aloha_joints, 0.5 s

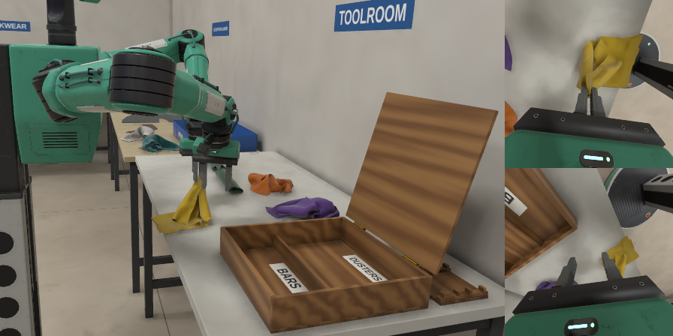R joints 113 69 -122 132 94 -63 -9, 428 -258 1032, 6 25 -97, -93 36 4, 50. L joints 108 14 -120 117 -85 60 10, 428 4 980, 0 0 -100, -100 -4 1, 7. Torso joints 704. Base. Camera 175 -1433 1378, 28 93 -24, 96 -28 4
[1.880, 0.236, -2.092, 2.042, -1.482, 1.040, 0.174, 0.06, 1.971, 1.200, -2.121, 2.310, 1.635, -1.094, -0.156, 0.45, 0.704, 0.000, 0.000, 0.000]

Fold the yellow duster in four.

[1.818, 0.254, -2.130, 1.863, -1.462, 1.030, -0.016, 0.07, 1.973, 1.201, -2.119, 2.311, 1.638, -1.097, -0.156, 0.45, 0.703, 0.000, 0.000, 0.000]
